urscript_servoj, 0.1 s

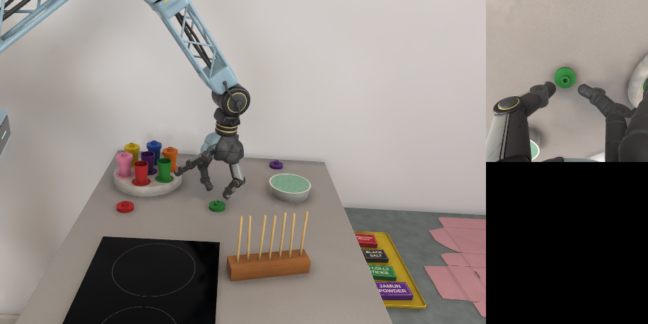R joints 1 45 9 100 -5 39 -124, 725 78 68, -6 5 -100, -68 73 8, 38, tips 0 -32 176, 30 125 157, 0 29 178, -30 125 157. Torso joints 662. Camera 452 -1009 687, 27 86 -43, 96 -27 7
servoj([0.0207, 0.7888, 0.1573, 1.7426, -0.0946, 0.6761, -2.1583])
rq_move(192)
set_thumb([0.000, -0.032, 0.176])
set_index([0.030, 0.125, 0.157])
set_middle([0.000, 0.029, 0.178])
set_ring([-0.030, 0.125, 0.157])
set_torso([0.662])

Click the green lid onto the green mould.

servoj([0.0213, 0.8051, 0.1578, 1.7472, -0.1062, 0.6458, -2.1664])
set_ring([-0.030, 0.124, 0.157])
